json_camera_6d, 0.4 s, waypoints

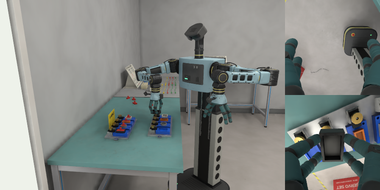R 93 108 1531, 3 96 27, 50 -25 83, 34, tips 19 -25 130, 19 25 131, -19 25 131, -19 -25 131. L 397 121 1177, 3 97 25, -60 -18 78, 112, tips 19 66 131, 19 -66 131, -19 -66 131, -19 66 131. Base. Camera 621, -3 -97 -25
{"right": {"position": [0.093, 0.108, 1.531], "rotation": [-0.868, -0.107, 0.485, 0.495, -0.247, 0.833], "gripper": 0.034, "thumb": [0.019, -0.025, 0.130], "index": [0.019, 0.025, 0.131], "middle": [-0.019, 0.025, 0.131], "ring": [-0.019, -0.025, 0.131]}, "left": {"position": [0.397, 0.121, 1.177], "rotation": [-0.801, 0.173, -0.573, -0.598, -0.184, 0.780], "gripper": 0.112, "thumb": [0.019, 0.066, 0.131], "index": [0.019, -0.066, 0.131], "middle": [-0.019, -0.066, 0.131], "ring": [-0.019, 0.066, 0.131]}, "base": [0.000, 0.000, 0.000]}

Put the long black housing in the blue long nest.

{"right": {"position": [0.134, 0.181, 1.448], "rotation": [-0.985, -0.014, 0.172, 0.170, -0.252, 0.953], "gripper": 0.019, "thumb": [0.019, -0.008, 0.125], "index": [0.019, -0.004, 0.119], "middle": [-0.019, -0.003, 0.119], "ring": [-0.019, 0.004, 0.119]}, "left": {"position": [0.397, 0.121, 1.177], "rotation": [-0.801, 0.172, -0.573, -0.598, -0.185, 0.780], "gripper": 0.112, "thumb": [0.019, 0.066, 0.131], "index": [0.019, -0.066, 0.131], "middle": [-0.019, -0.066, 0.131], "ring": [-0.019, 0.066, 0.131]}, "base": [0.000, 0.000, 0.000]}
